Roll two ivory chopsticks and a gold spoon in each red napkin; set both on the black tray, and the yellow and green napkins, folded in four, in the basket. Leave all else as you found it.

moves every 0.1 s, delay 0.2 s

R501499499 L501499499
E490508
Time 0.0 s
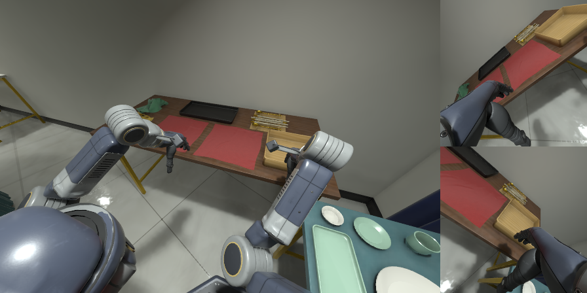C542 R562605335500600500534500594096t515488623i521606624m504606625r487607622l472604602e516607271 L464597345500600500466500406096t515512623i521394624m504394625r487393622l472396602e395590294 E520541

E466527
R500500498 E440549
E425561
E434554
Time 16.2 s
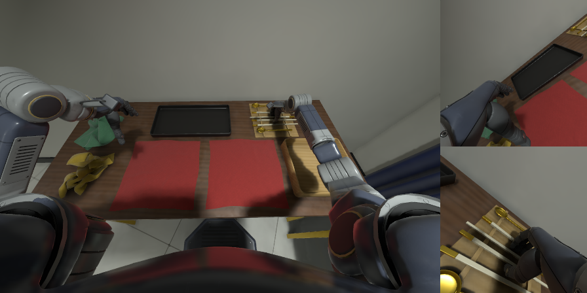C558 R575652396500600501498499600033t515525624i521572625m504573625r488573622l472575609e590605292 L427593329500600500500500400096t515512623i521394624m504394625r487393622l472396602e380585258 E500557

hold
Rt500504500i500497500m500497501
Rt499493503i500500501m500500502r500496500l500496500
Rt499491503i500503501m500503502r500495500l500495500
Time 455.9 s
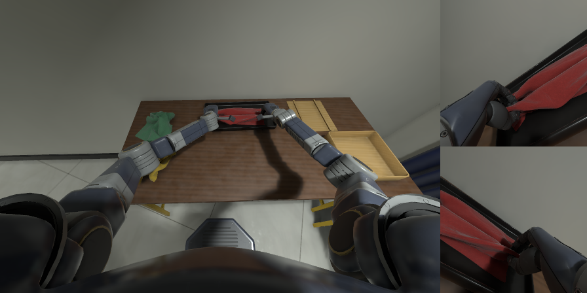C558 R564660404493595531496469595002t516542623i521558626m504558625r487552622l473555609e594602291 L494660401503595532504532405003t516459623i521442625m504441624r488445621l472443609e438604304 E500557

R499503493 L500503493
R498502494 L499502495
R499501496 L499502496
R500501497 L499501497
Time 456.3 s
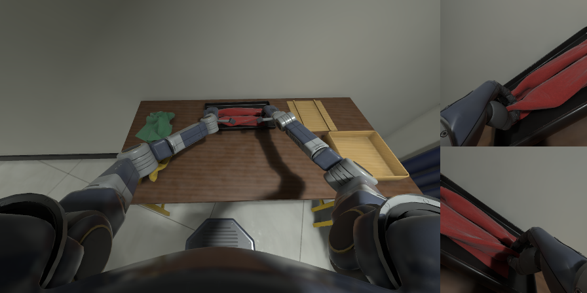C558 R564661402493595531496469595002t516542623i521558626m504558625r487552622l473555609e594604288 L494661398503595532504532405003t516459623i521442625m504441624r488445621l472443609e437605303 E500557

hold
R499500498 L499500498
hold
hold
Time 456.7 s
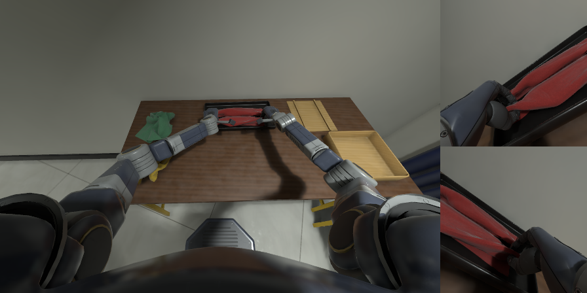C558 R564662401493595531496469595002t516542623i521558626m504558625r487552622l473555609e594605288 L494662398503595532504532405003t516459623i521442625m504441624r488445621l472443609e436605302 E500557

hold
R499499499t500507498 L500499499499500500500
R499500499499500499500t500506498i500494498m500497499 L500500500498500499500t501492498
R499500500497500499500t500503499i500496498m500498499r500502500l500502500 L499501500497500499500t500496499i500504499m500501500r500499500l500499500
R499500500497500500500t499496501i500501500m500501500r500507500l500506500 L499501500497500500500t500504501i500499500m500498501r500494500l500494500
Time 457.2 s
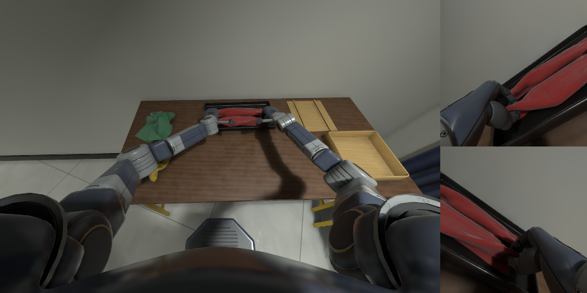C558 R564662401493595531496469595002t516541623i521557626m504558625r487552622l473555609e594605287 L494662398503595531504531405003t516459623i521442625m504441624r488445621l472443609e437605303 E500557

R499499500497500500500t499490501i500506500m500505500r500509500l500506500 L499500500498500500500t499510501i500496500m500496500r500492500l500493500
Ri500504500m500504500r500507500l500507500 L499499500498500500500i500495500m500497500l500493500
R499499500498500500500t500490500i500507500m500507500r500508500l500508500 L500498500498500500500t500510501i500493500m500495500r500494500l500493500
R500499500498500500500t500495500i500503500m500503500r500505500l500506500 L500498500498500500500t500505500i500496500l500496500
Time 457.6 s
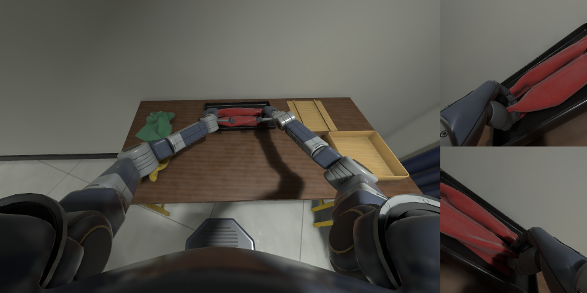C558 R564663401494596527496473596008t515537624i521559625m504560625r487558622l473560609e594603290 L494663398504596528504527404009t515464624i521440625m504439625r488440621l472438609e437604303 E500557

R500498500498500500500t500494500i500506500m500505500r500506500l500507500 L499499500498500500500t500505500i500495500m500495500r500495500l500495500
R499499499498500500500r500504500 L499499500498500500500t500504500m500496500r500496500
R498498499498500500500t500496500i500504500m500504500r500504500l500504500 L499499499498500500500i500497500m500496500r500496500l500496500
R499498499t500497500i500503500m500503500r500503500l500503500 L499498499t500503500i500498500r500497500
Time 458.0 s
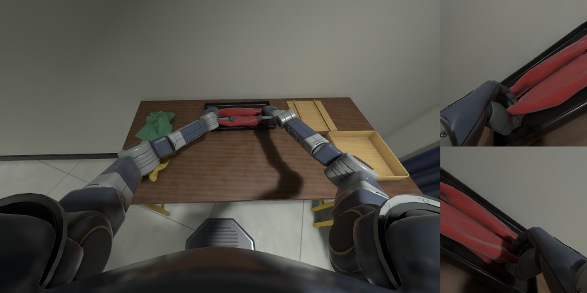C558 R564663402494597524496476597023t515528624i521566625m504566625r487566622l473568609e594601291 L494663398504597524504524403024t515473624i521433625m504434625r488433621l472431609e438603304 E500557

R499498499499500499500 L499498499499500500500
R499497499498500499500 L499497499498500500500i500499500m500499500
R499496499m500501500r500501500 L499497499
R500496499499500500500t500499500i500501500e500494505 L499496499i500499500r500499500l500499500
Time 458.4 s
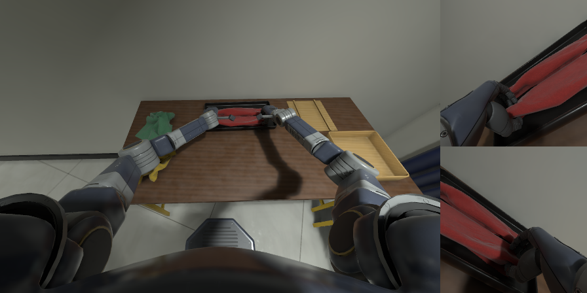C558 R564662402494597521496478598032t515524624i521570625m504570625r487571622l473573609e594600293 L494662398504597522504522403032t515477624i521430625m504430625r488429621l472427609e438603305 E500557

R500494499e501494504 L500494498
R500491498m500501500r500501500l499501500e502496502 L499491498t500501500i500499500m500499500
R499489497e503497500 L499489498
R499487497t500499500l500501500 L499487498l501499500
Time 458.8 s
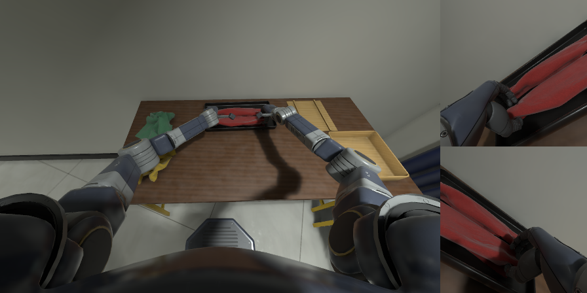C558 R564661402494598520496480598034t515523624i521571625m504571625r487572622l473573609e594598294 L494661398504598521504521402033t515477624i521429625m504429625r488428621l472427609e438602305 E500557

R499486498 L500487498
R499487498 L500487498
R499490498 L499490498
R499492498 L499493498
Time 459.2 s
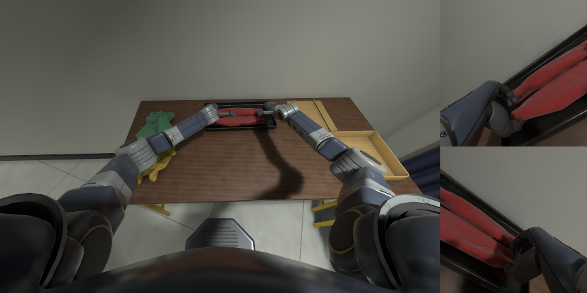C558 R564656401494598520496480598035t515522624i521571625m504572625r487572622l473574609e597597293 L494656398504598521504521402034t514478624i521429625m504428625r488428621l473426610e436601306 E500557

hold
L499498499
hold
hold
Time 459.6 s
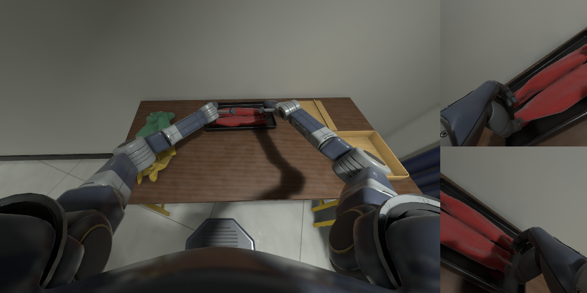C558 R564653401494598520496480598035t514522624i521571625m504572625r487572622l473575609e597596293 L494653398504598521504521402034t514478624i521429625m504428625r488428621l473426609e436600306 E500557

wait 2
R499494497i500501500 L499494497t501501500i500499500r500499500
R499488495t501498500i500502500m500501500r500501500l500501500 L497489495500501499500t501502500i500498500m500499500r500498500l500499500e493496501
R499482492500500501500 L495483492e488495500
R498479489i500502500m500502500r500502500l500502500 L493479490500501499500t500502500m500498500l500498500
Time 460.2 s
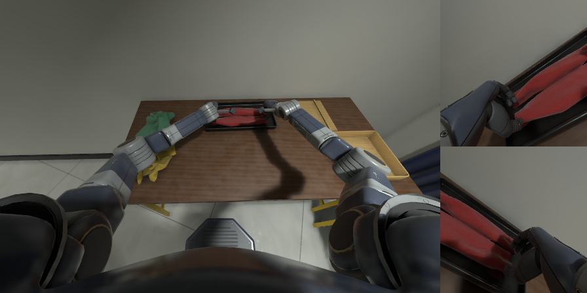C558 R564652400494598520496480598035t514522624i521572625m504572625r487572622l473575609e598596292 L494652397504598521504520402035t515478624i521428625m504428625r488428621l473426609e435600306 E500557

R497479487500501501500 L492479488i500499500r500499500
R497481486500501501500t500498500m500502500r500502500l500502500 L491481487499500499500t500502500i500499500m500498500r500499500l500498500
R496486483i500501500e509497492 L490486485499500499500i500499500r500499500
R494490480499500501500i500501500m500502500 L488490482499501499500t500502500i500498500m500498500r500498500l500498500
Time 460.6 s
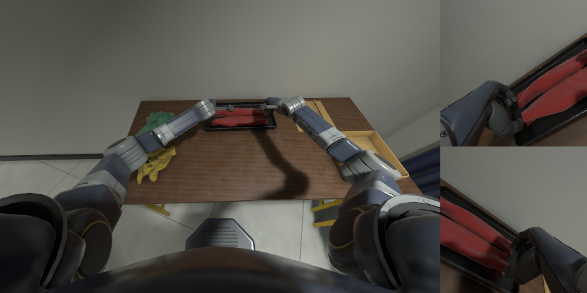C558 R563644397493598520497480598039t515520624i521574625m504574625r487574622l473576609e602595289 L491644394505598521503521402039t515480624i521426625m504426625r488426622l473424610e429599305 E500557

R491491475498500501500m500501500r500501500 L485492476498501499500m500499500
R488491470497500501500t500498500i500502500m500501500r500502500l500502500 L482492471498501499500t500502500i500498500m500499500r500498500l500498500e477506485
R485492465497500501500m500501500 L480492467497501499500m500499500
R483493463497500501500t500498500i500502500m500502500r500502500 L478492464496501499500t500502500i500499500m500498500r500498500
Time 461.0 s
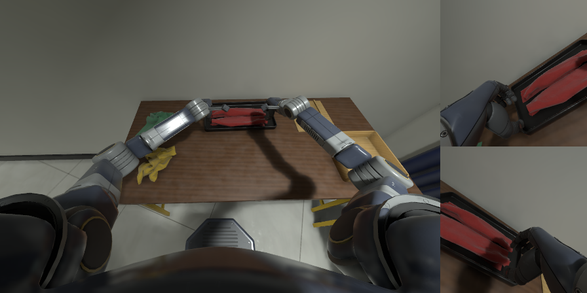C558 R561639388492598519497481598042t515519624i521575625m504576625r487576622l473578609e605595284 L486639386507598519503519402043t515482624i521424625m504424625r488424622l473422610e421602300 E500557

R481493461496501501500e505504487 L476493462496501499500i500499500r500499500l500499500
R480493459495501501500t500498500i500502500m500502500r500502500l499502500e504502490 L475494460496500499500i500498500m500498500r500498500l500498500
R480493458495500501500m500501500e503504489 L475494460495500499500m500499500r500499500
R480494457495500501500m500501500l500502500e501506490 L475495460495501499500t500502500m500499500r500498500
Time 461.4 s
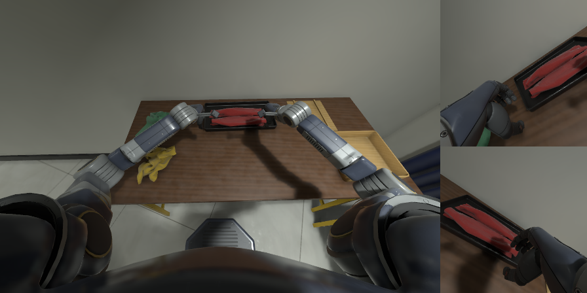C558 R554636373490598514499485599046t515517624i521577625m504577625r487578622l473579609e608598277 L477636371509599515502514401046t515484624i521423625m504423625r487422622l473420610e411605290 E500557

R480495459495500500500e500505493 L476495460495501499500i500499500r500499500e480503469
R480496461495500500500t500499500i500501500m500501500r500501500l500501500e499505495 L477495462495501499500i500499500m500499500r500499500l500499500e482501470
R482496463495500501500e498505496 L478496465495501500500e485501471
R484496467496500501500t500498500i500501500m500501500r500501500e498504498 L480497468496501500500t500501500i500499500m500499500r500499500l500499500e488501473
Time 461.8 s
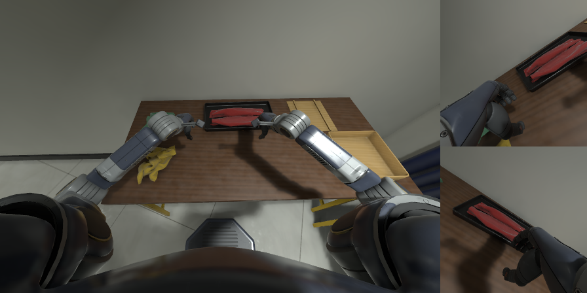C558 R545634355489599508499492600049t515515624i521579625m504579625r487579622l473582609e609601273 L467633354511599508501508400049t515485624i521421625m504421625r487420621l473419610e402608276 E500557

R486497472497500500500e498503500 L484498473496500500500e490500476
R489498477497500500500 L487498477497500500500
R492499483 L491498484498500500500
R495499490499500500500 L494499490
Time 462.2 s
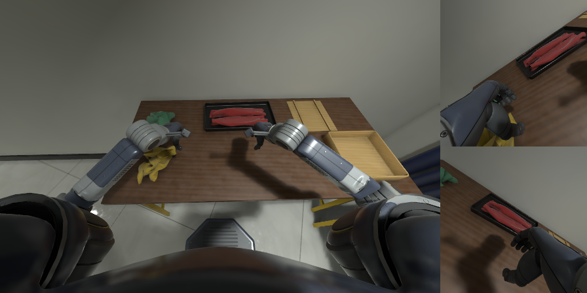C558 R538632340489599503500497600051t515514624i521580625m504580625r487580622l472582609e609603271 L458632340512599503501503400051t515486624i521420625m504420625r487420621l473418610e396609264 E500557

R498499495499500500500 L497499495499501500500
hold
hold
hold
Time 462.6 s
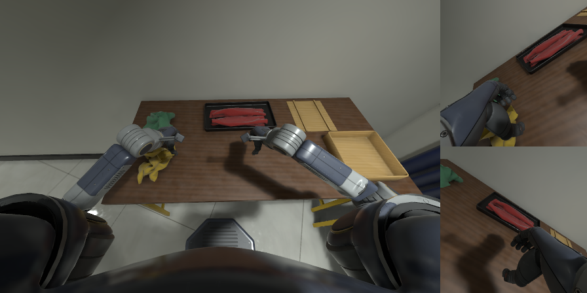C558 R536632335488599500500500600052t515513624i521580625m504580625r487580622l472582609e608604271 L455632335512599501500501400051t515486624i521420625m504420625r487420621l473418610e395609259 E500557

hold
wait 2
R501500500 L501500499
hold
hold
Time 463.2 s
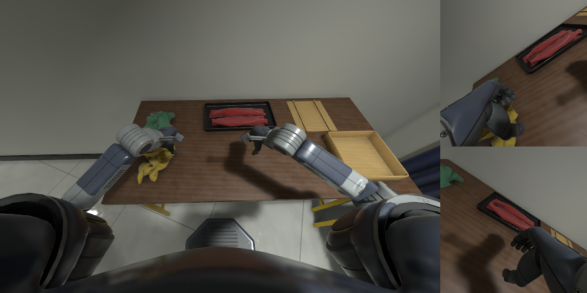C558 R536632335488599500500500600052t515513624i521580625m504580625r487580622l472582609e608604271 L455632335512599500500500400051t515486624i521420625m504420625r487419621l473418610e395609259 E500557

hold
B500503500
B500510500
B500521500
B500533500
